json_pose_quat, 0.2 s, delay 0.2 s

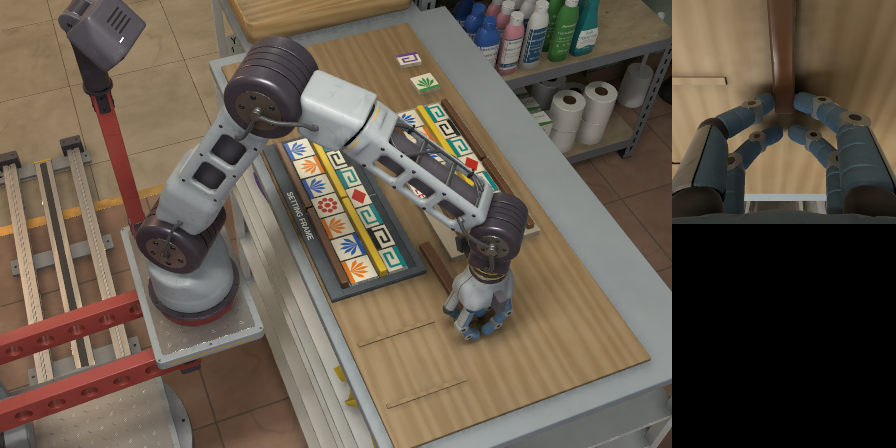R 731 -344 26, 0 0 -100, 100 3 0, 16, tips 18 -15 147, 18 17 147, -18 11 145, -18 -9 144. Base. Camera 245 -946 1165, 23 60 -77, 93 -36 0
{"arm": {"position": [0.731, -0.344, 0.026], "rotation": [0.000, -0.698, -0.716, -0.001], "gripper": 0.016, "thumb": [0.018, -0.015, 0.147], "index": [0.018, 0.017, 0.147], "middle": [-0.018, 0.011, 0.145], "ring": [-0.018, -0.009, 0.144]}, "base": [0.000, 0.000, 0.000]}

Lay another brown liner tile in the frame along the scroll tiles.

{"arm": {"position": [0.731, -0.346, 0.025], "rotation": [-0.001, -0.698, -0.716, 0.000], "gripper": 0.019, "thumb": [0.018, -0.017, 0.147], "index": [0.018, 0.019, 0.146], "middle": [-0.018, 0.010, 0.144], "ring": [-0.018, -0.008, 0.143]}}
